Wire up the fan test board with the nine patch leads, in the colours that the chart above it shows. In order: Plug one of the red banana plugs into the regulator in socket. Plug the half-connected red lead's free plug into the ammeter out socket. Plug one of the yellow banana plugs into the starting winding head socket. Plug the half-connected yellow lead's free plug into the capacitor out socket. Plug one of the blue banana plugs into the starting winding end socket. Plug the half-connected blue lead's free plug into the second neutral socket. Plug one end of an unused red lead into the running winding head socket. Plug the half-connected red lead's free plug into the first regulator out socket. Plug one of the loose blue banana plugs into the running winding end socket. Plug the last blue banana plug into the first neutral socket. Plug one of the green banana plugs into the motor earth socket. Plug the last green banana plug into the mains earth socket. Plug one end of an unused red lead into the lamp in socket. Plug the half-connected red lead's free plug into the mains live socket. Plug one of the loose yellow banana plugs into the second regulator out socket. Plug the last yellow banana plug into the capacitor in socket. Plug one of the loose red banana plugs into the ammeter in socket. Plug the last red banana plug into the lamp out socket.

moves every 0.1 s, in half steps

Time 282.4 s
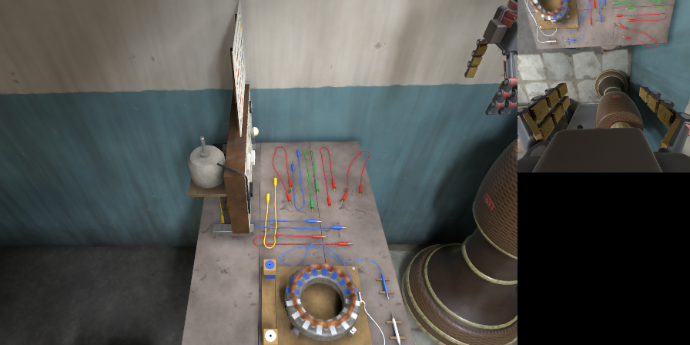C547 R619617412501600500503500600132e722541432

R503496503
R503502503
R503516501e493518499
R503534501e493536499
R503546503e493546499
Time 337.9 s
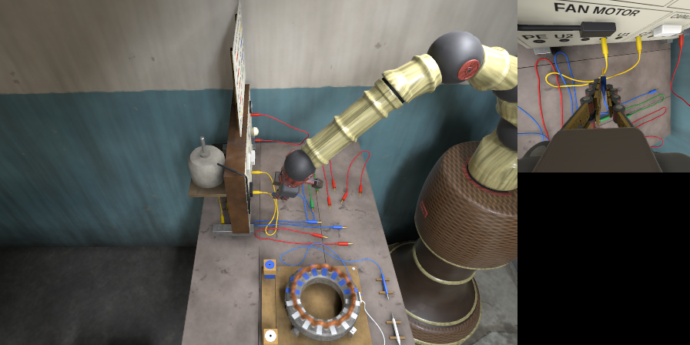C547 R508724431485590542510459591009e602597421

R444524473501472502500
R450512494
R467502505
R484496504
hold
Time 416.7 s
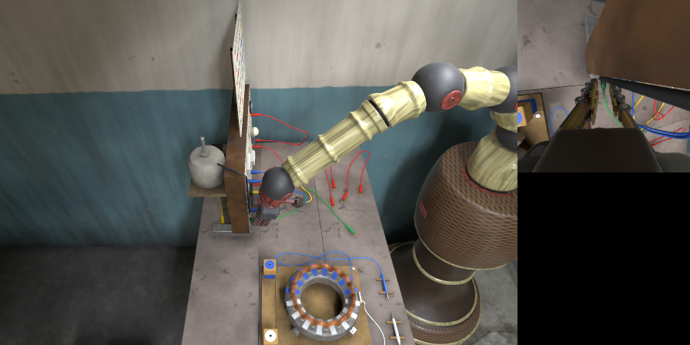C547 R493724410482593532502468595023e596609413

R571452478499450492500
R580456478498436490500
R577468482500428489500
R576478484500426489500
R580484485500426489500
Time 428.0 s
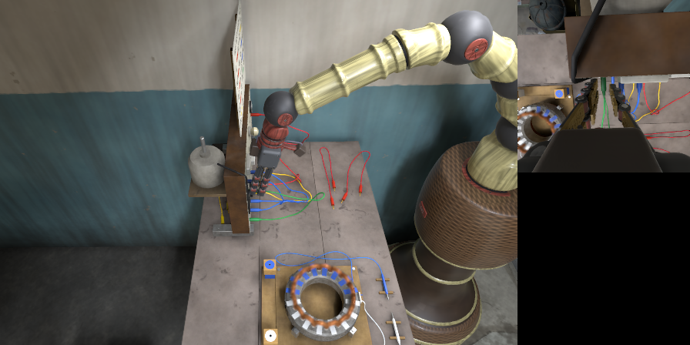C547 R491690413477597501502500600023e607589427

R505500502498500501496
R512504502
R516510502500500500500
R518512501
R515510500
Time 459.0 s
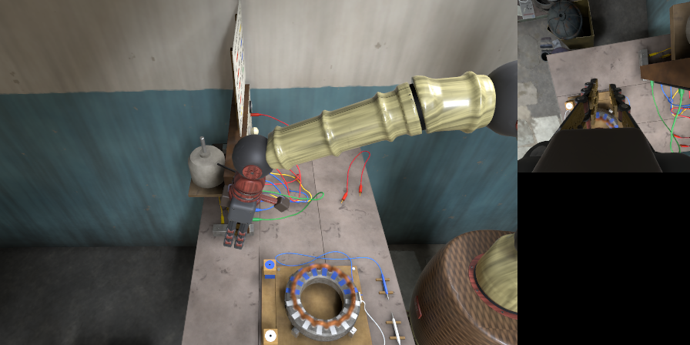C547 R478680364480598502514500599023e591575352

hold
hold
hold
hold
hold
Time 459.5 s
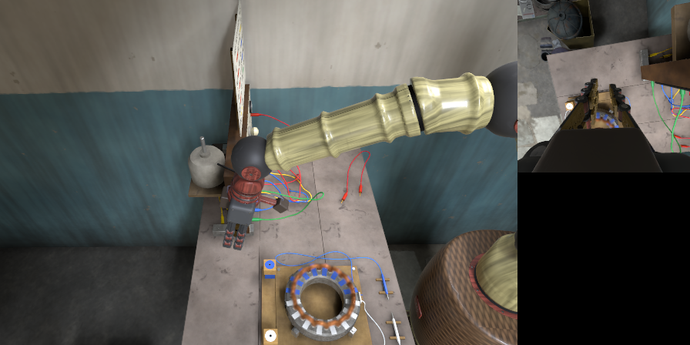C547 R477680363480598503514500599023e591576351

hold
hold
R495514512501514502517
R486534525500532504500
R474562541501554506500
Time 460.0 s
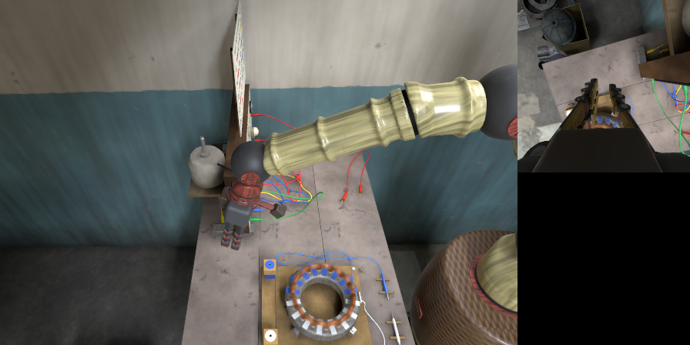C547 R475685367479597506530500595023e589577352

R463578551502572508500
R463590553504580507500
R462588552506582508500
R461586550509580509500
R461584550511580508500
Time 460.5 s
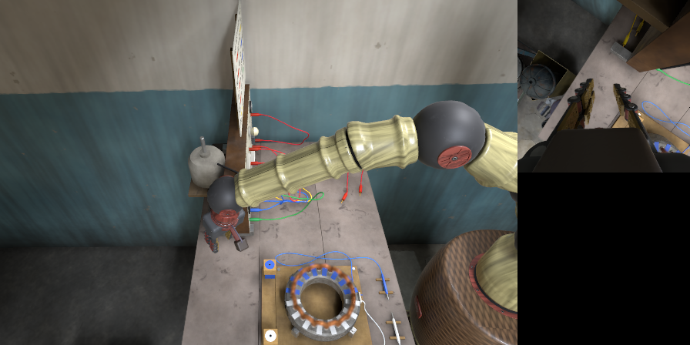C547 R464709380485596526586499551040e571593353

R460584548510580506500
R461582545510578506500
R469566536509562504500
R481542524508542503500
R492514511505520502500
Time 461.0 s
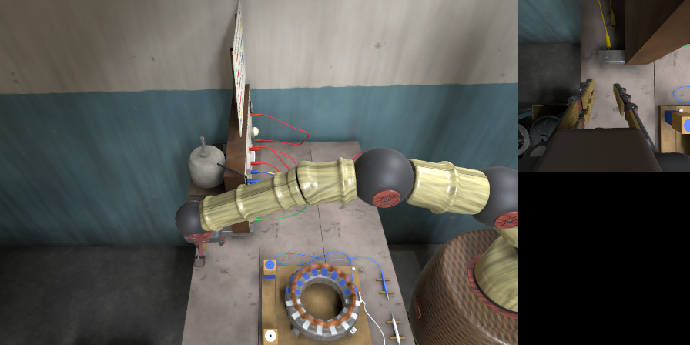C547 R455727390501593537600499498040e553619354

R502500504
hold
hold
hold
hold
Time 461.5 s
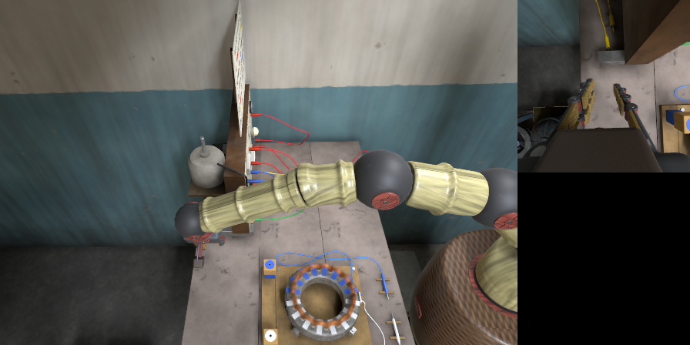C547 R455727390501593538600500498040e552620354

R501498502
R499500503
R499500503
hold
hold
hold
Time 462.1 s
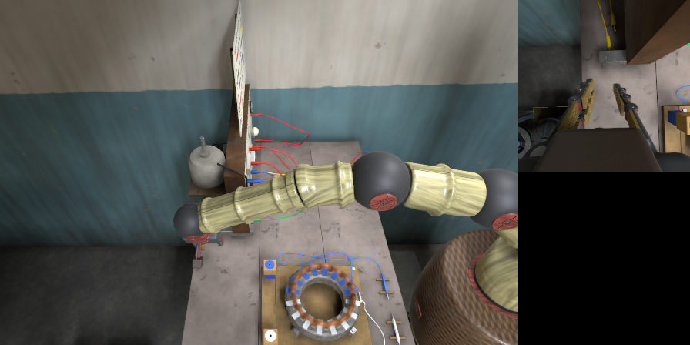C547 R455727390501593538600500498040e551621354

R504496516504504500480
R507494535510510502500
R508492559518516500500
R510490576523520497500
R511498578523518497500
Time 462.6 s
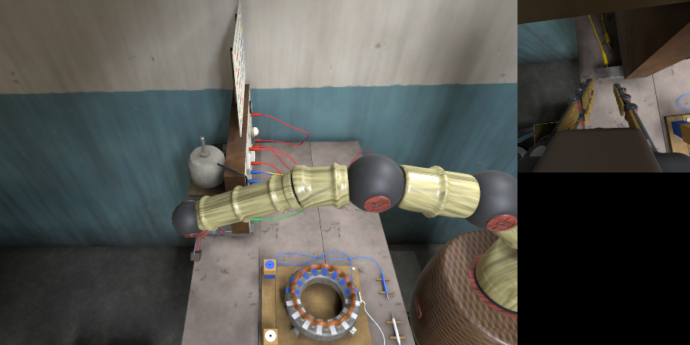C547 R456726401506588548599500487038e549626357

R511506573520514499500
R511518564513510500500
R512530557508506498500
R512536548
R509536538
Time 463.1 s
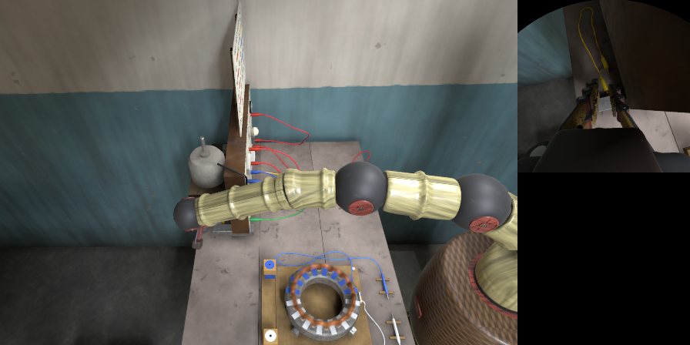C547 R458733417513582556598499479020e546636362

R505524527
R507516519501500502500
R505504509
R504500503
hold
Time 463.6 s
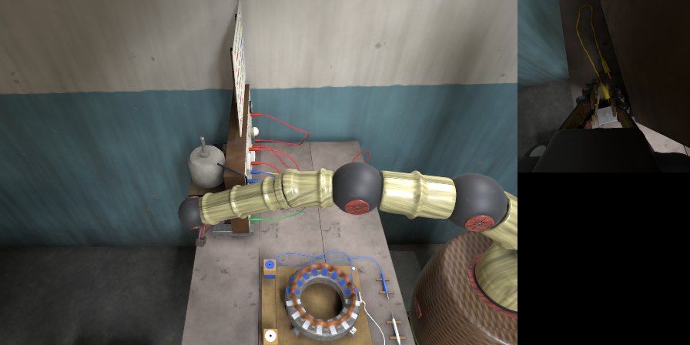C547 R458738422512582556598500479020e546638365

hold
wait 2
R505494497
hold
hold
R504496500
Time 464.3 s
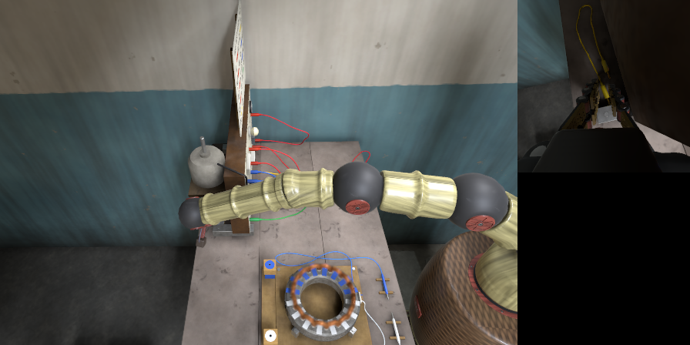C547 R459738421512582556598500479020e546638364

hold
hold
R505498504
R505502509
R506508511
R506512511
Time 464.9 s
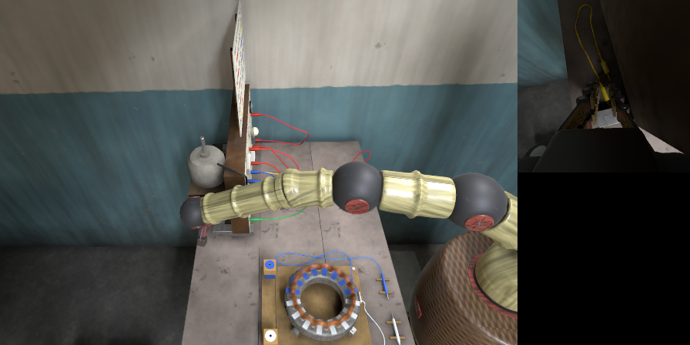C547 R459739423512582556598500479020e546638365

R505510509
R505506504
hold
R504502500
hold
hold
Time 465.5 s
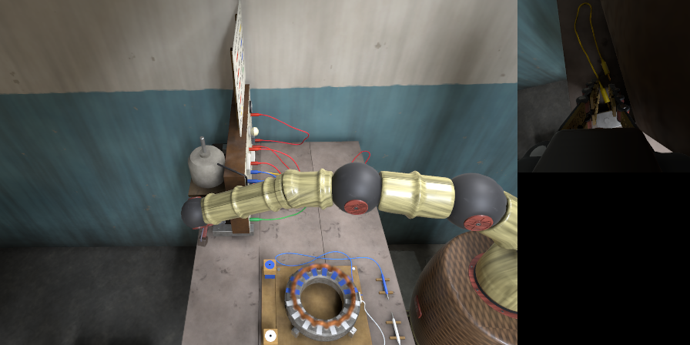C547 R459741424512582556598500479019e546640366

R504500500500500500489
hold
hold
hold
hold
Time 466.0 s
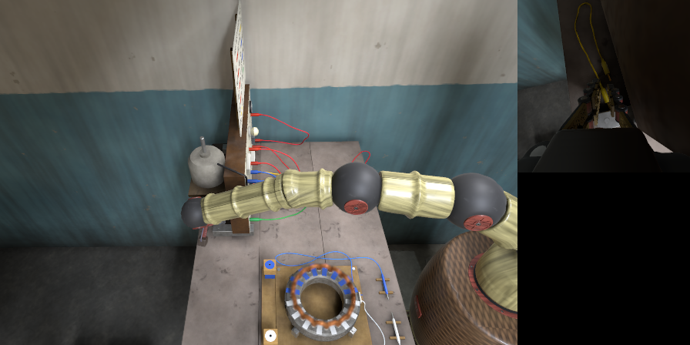C547 R459741424512582556598501479015e546640366

hold
hold
hold
R504500500499500498497
hold
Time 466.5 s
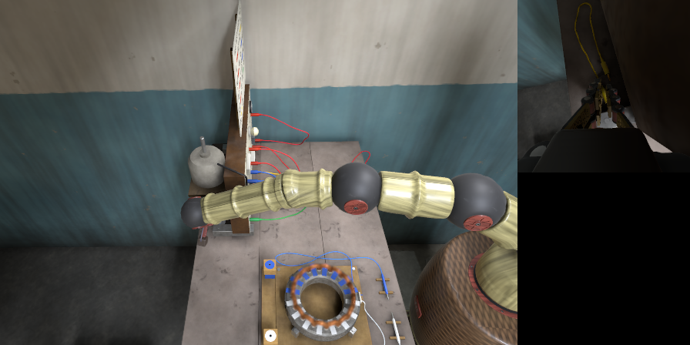C547 R459741424512582556598500479007e546640366

hold
hold
hold
hold
hold
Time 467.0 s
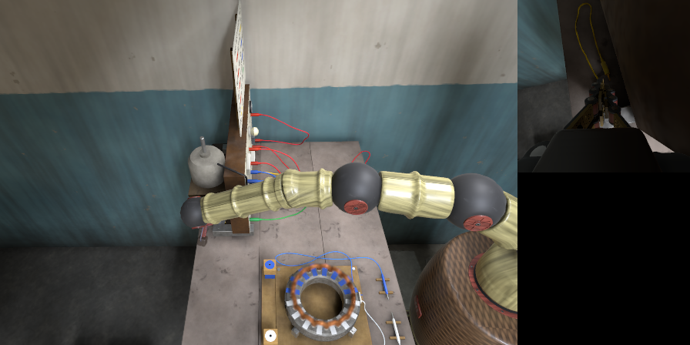C547 R459740424512582556598500479000e546640366

R505502502500500500508
hold
hold
R503498501500500500540
R503494501501500502540
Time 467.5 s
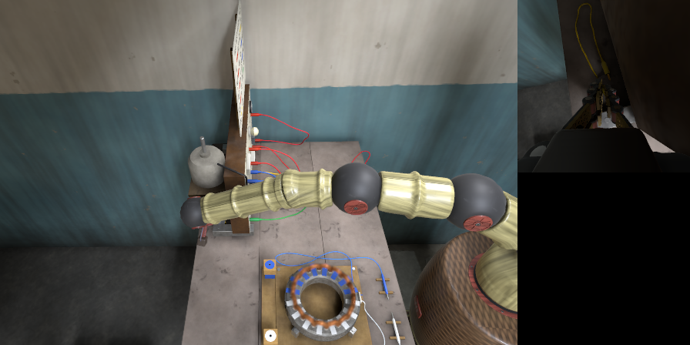C547 R459740424512582556598500479009e546640366

R498496501497498508540
R494500501496498513535
R496500500497498511500
R500502500498498505500
hold
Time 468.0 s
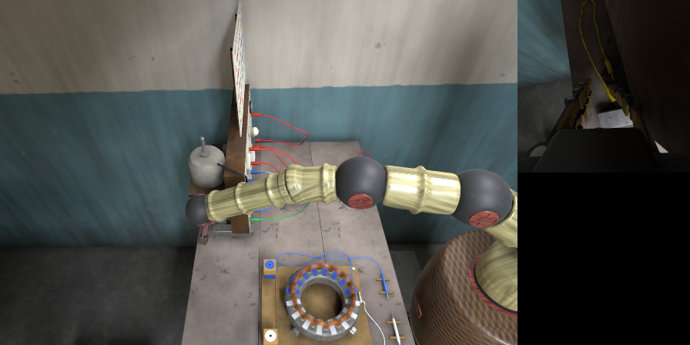C547 R458740424505584555598507480047e548636366

R502496499
hold
hold
hold
hold
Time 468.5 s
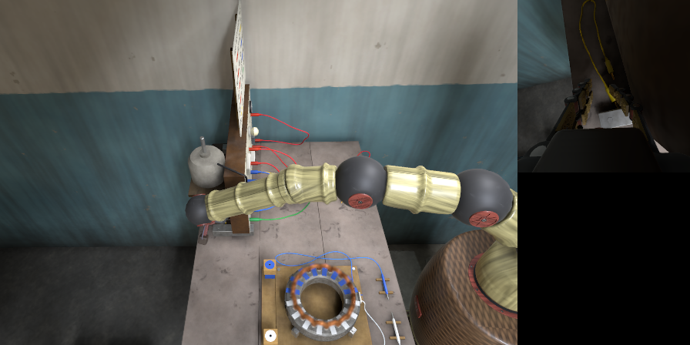C547 R458740424505584555598507480047e548636366

R502490499
R502484499
hold
R503492501
R503500501
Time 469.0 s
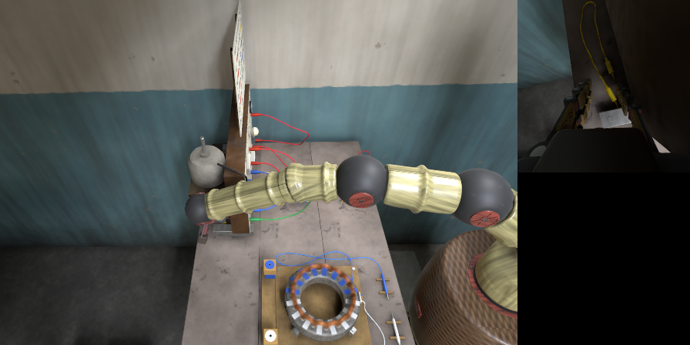C547 R457739424505584554598507480049e548635366

R502506499
R502510499
R502508499
hold
hold
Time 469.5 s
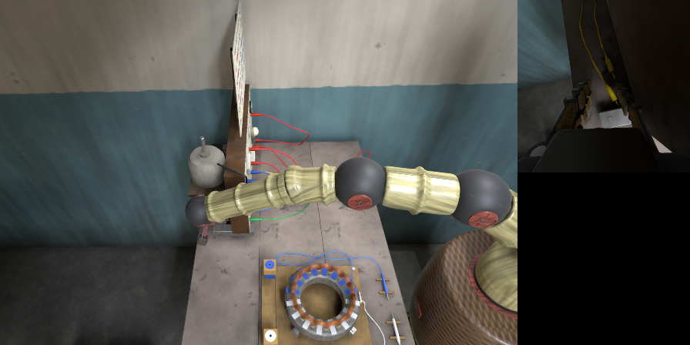C547 R457741424505584555598507480049e547636366

R496498500
R487498500
R479496499
R477496499
R477496499
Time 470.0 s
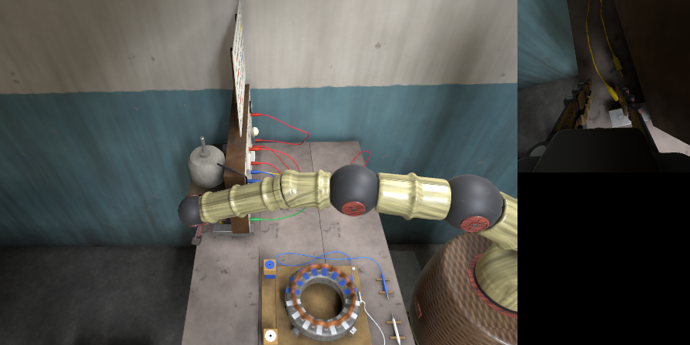C547 R452741424505584554598507480049e545642366

R481496499
R490496498
hold
hold
hold
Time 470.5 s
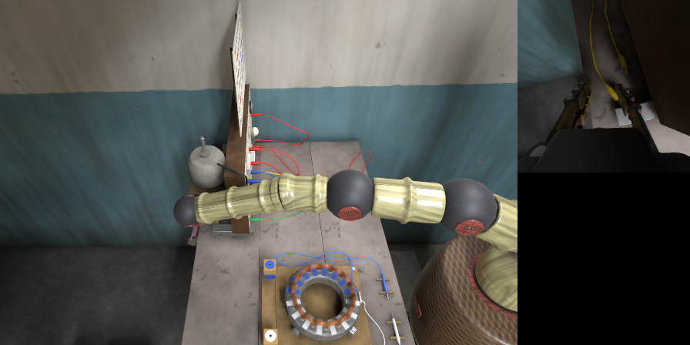C547 R450741424505584554598507480049e544645366

R507496492
R509496486
R501496488
R488496495
R481498499
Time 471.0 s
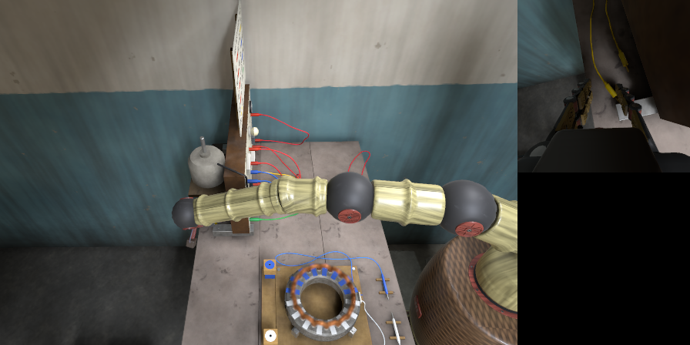C547 R449741422505584554598507480049e543646365

R482498500
R491496500
hold
hold
hold
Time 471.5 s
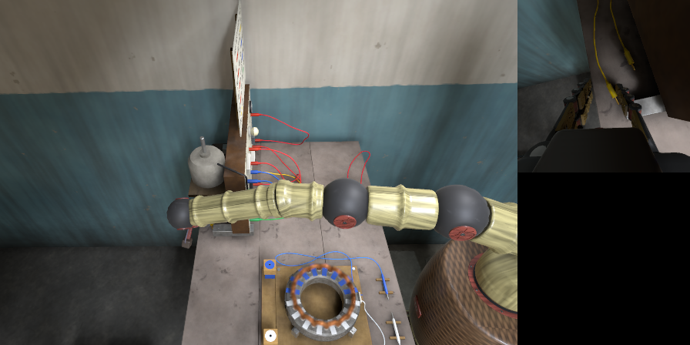C547 R446741422505584554598507480049e542651365

hold
hold
hold
R507496501
hold
hold
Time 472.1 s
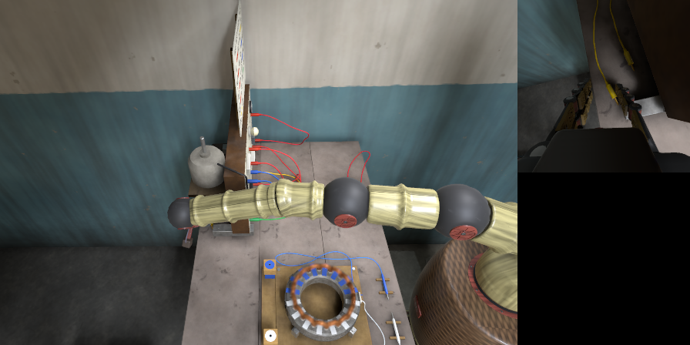C547 R446741422505584554598507480049e542650365

hold
R514496502498496505469
R526496502496490513500
R530490502495486516500
R525492500494484519500
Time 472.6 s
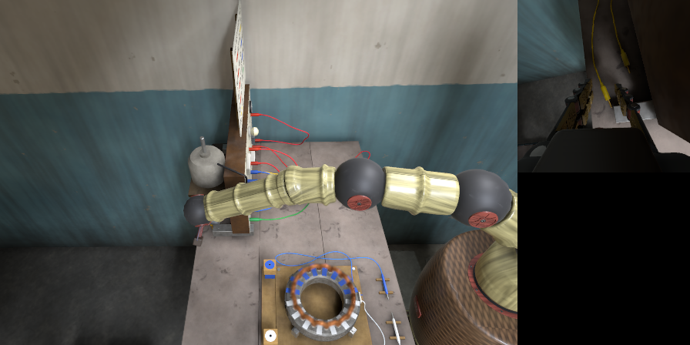C547 R450741422495585553598514486045e548636366

R512496501494488514500
R504500500495494507500
R500504500
R502504499
R504500500
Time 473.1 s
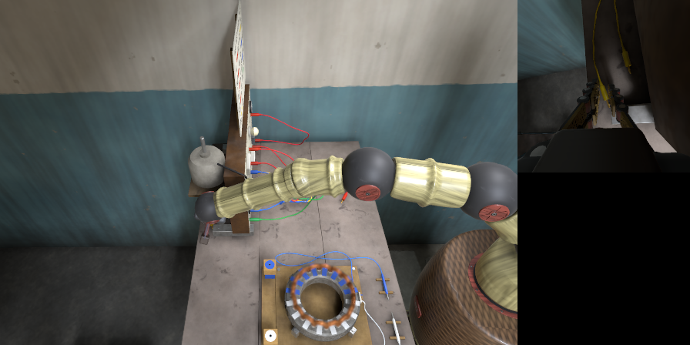C547 R451742422486586550597521491018e551630367

hold
hold
R504500500500498500482
hold
hold
hold
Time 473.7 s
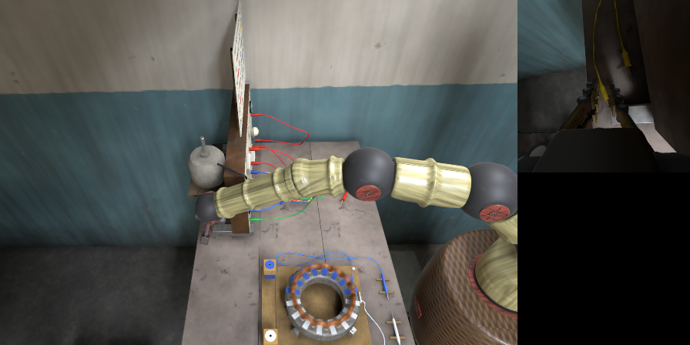C547 R451742422486586550598520492018e551631367

hold
hold
R506500499500500500500
hold
hold
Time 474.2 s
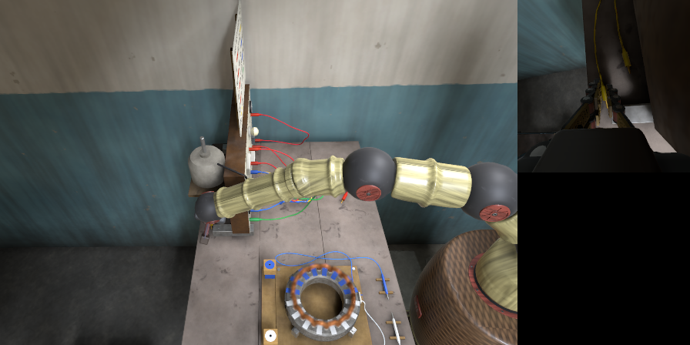C547 R451741422486586550597521491009e551630367

hold
hold
hold
hold
hold
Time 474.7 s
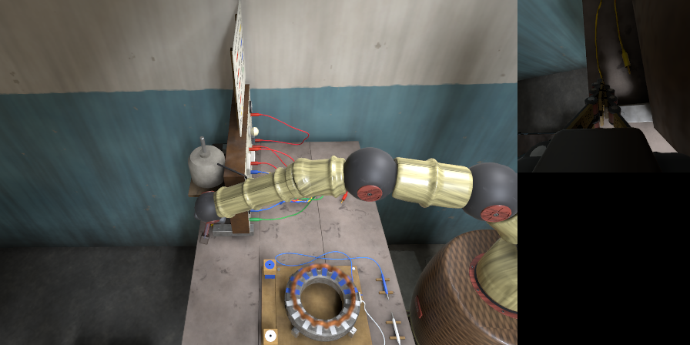C547 R451740422486585550597521491000e551630367

hold
R503498501500500500500
hold
hold
R503498501
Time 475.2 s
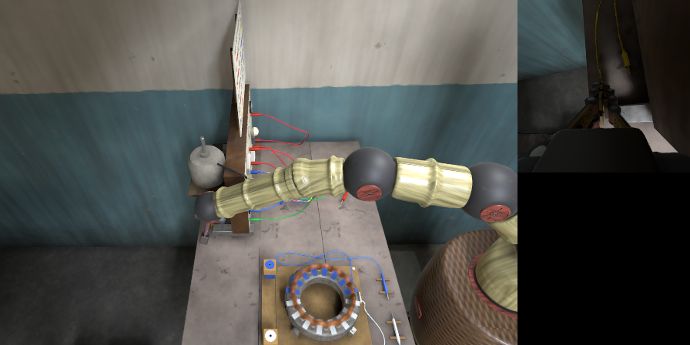C547 R451740422487585550598520491000e551630367

hold
R503496501500500500518
R504492500
R504488500
R504488500
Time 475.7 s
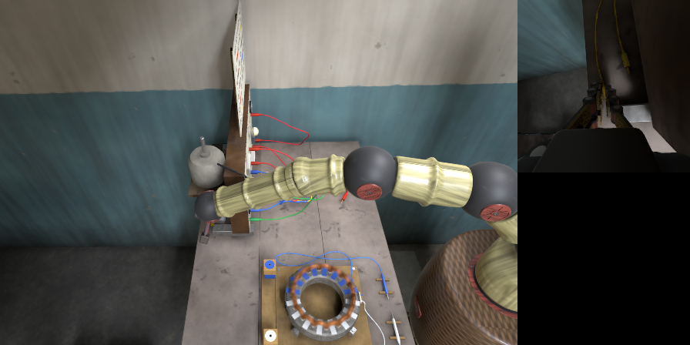C547 R451739422487585550598520491008e551629367

hold
hold
hold
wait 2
R505502502497508506500
R506506503494514510500
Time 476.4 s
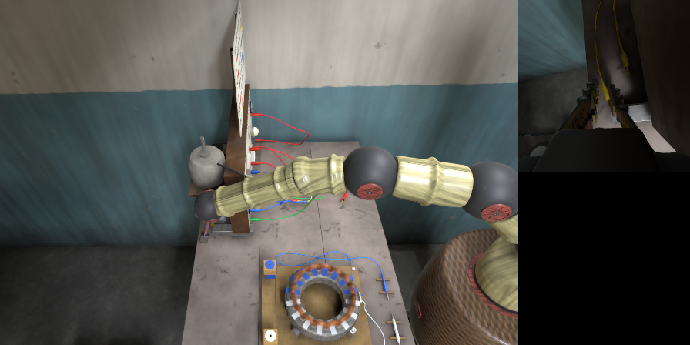C547 R451739422487586550597521489018e551629367

R508512503496510509500
R508514503
R505510502
hold
hold
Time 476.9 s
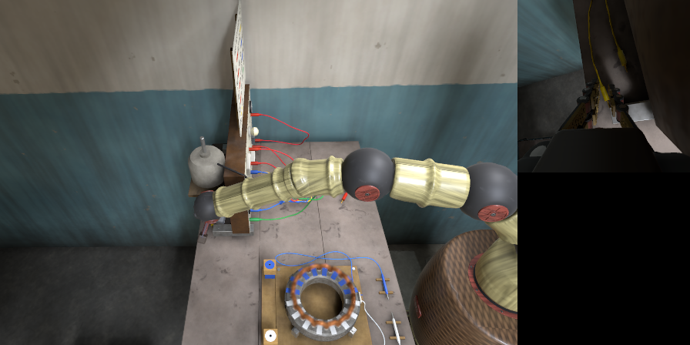C547 R452741422489586549596522483018e551631367

hold
R505500502500498504491
hold
hold
hold
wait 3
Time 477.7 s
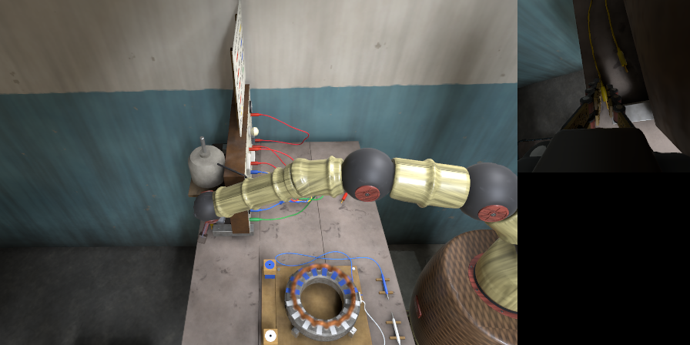C547 R451741423489586550596522483010e551631367

hold
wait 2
R504498500
R503494501497498504500
R502486499498498501500
R502480499
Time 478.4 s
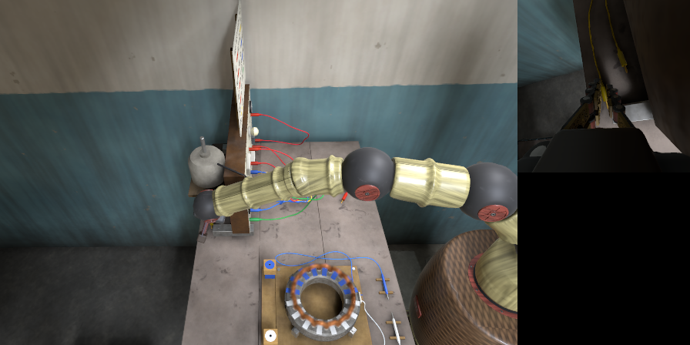C547 R451740422489586549596522483010e551631368

R501480497497498499500
R502486499
R500492500
hold
hold
hold
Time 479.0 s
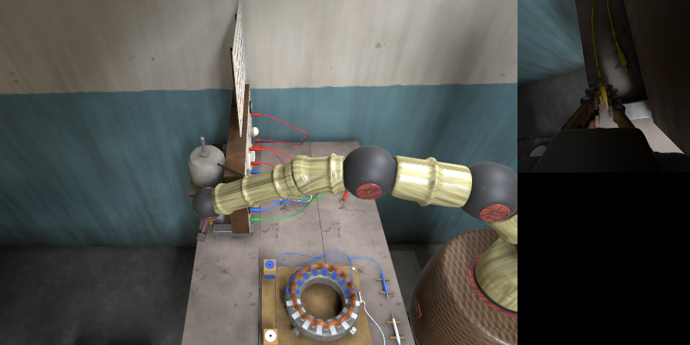C547 R451739422489587549596522484010e551629367

R502490495509502495500
R502484487517504493500
R501480477521506493500
R502472470522504495500
R505472457514502497500
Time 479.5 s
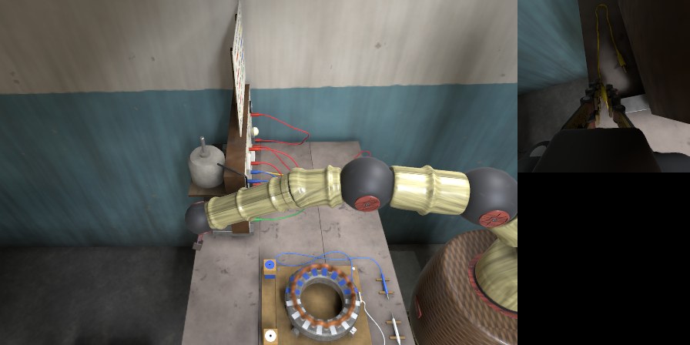C547 R451735418494579561597520484010e549632361

R510480445
R512486437496500500500
R513492430489498501500
R517494428488498502500
R520500426487498505500
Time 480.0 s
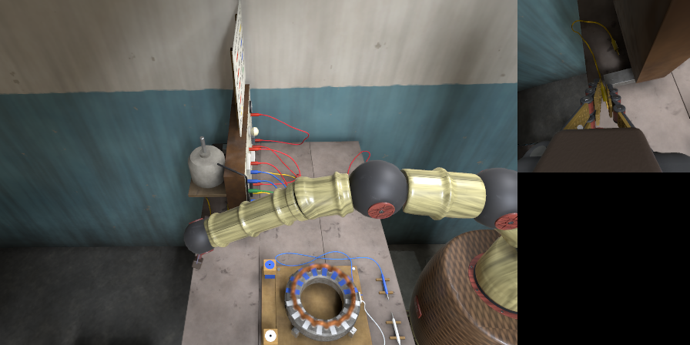C547 R453732401493581558597520484010e552625353

R524504424488498504500
R526506425489498506500
R526512425491498505500
R526514430491498505500
R524516433493500504500
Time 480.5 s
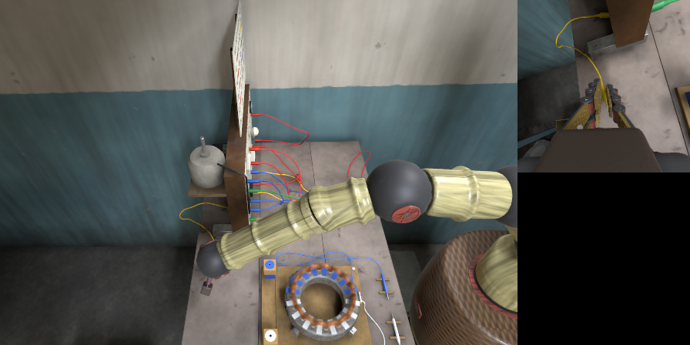C547 R459735380488585551596523484010e557618345

R518518439495500503500
R513520443496500502500
R510520450
R507514462
R504508478
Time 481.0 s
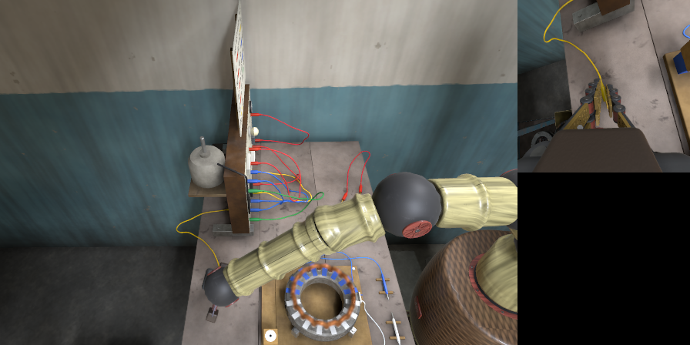C547 R462741366486586549596524484010e558619338

R503502492
hold
hold
R507498492
R510498481
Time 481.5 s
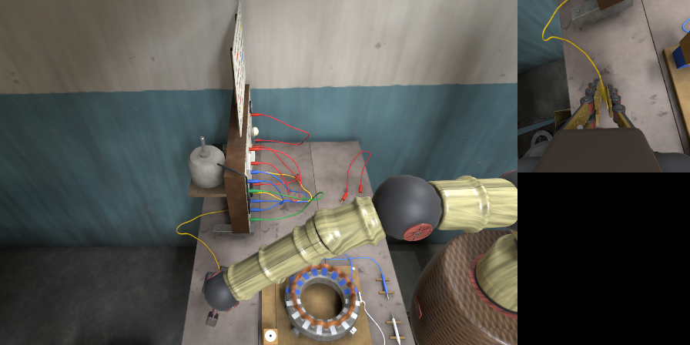C547 R463741364486586549596524484010e558619337

R516496467
R520496456
R521496450
R521498453
R519498454
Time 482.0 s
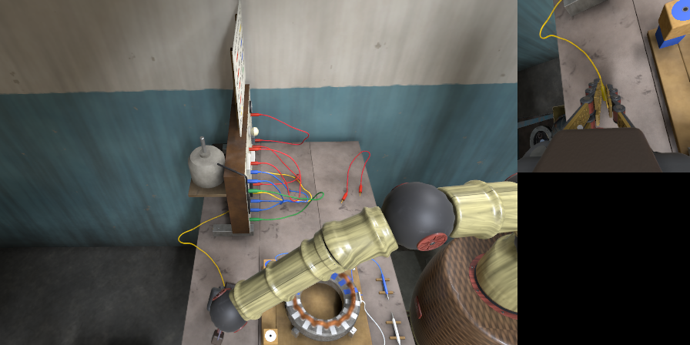C547 R467741352486586549596525484009e560617331

R516498453
R514498450
R513500451
R513500451
R510502463
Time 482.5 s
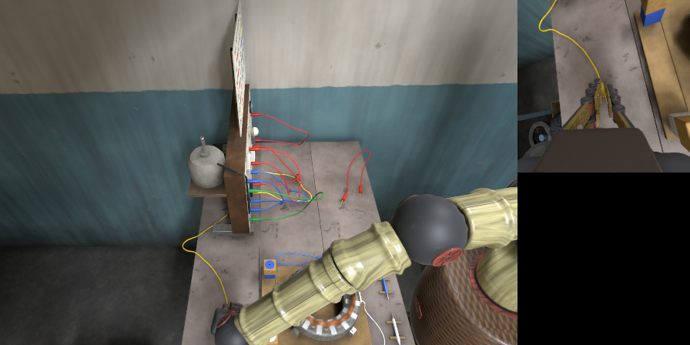C547 R470741339486586550596525484009e562617324

R507500483
R504500498
hold
R504496503500500500500
hold
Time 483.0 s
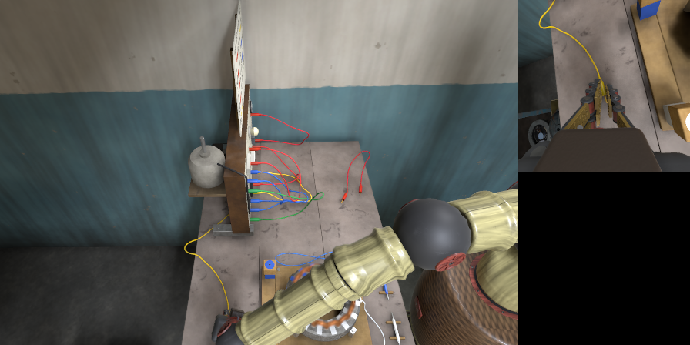C547 R471741337486586550596525484009e562617323

hold
hold
hold
R501494502500500500514
R501488502
R502474504496494497500
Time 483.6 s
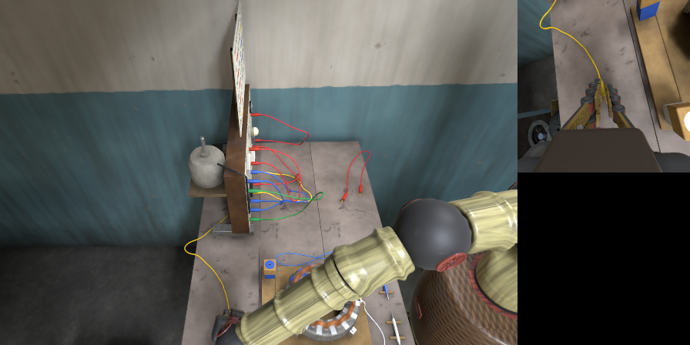C547 R471740337486586550596525484009e562616323

R503462505493482495500
R504456507487458489500
R505462509485436485500
R505476509489424488500
R505492509494422492500
